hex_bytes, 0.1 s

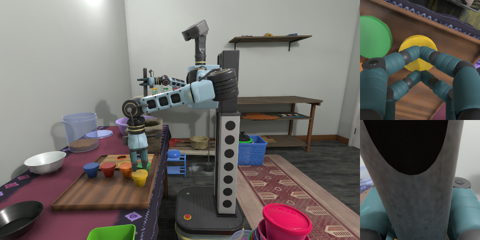R -333 28 1458, -96 5 -26, -26 0 97, 0, tips 19 12 115, 19 -17 84, -19 -20 80, -19 10 103. L -157 318 625, 0 100 0, 35 0 -94, 0, tips 18 4 128, 19 -5 128, -19 -4 129, -19 6 129. Base. Camera 1106, 0 22 97, 100 2 0

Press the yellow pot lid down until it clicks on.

800800800800800800FFF8008008008008008008008008008008008007FE7FB7F17FF801747FFF8009148538006B98938006A689980094E894800800800
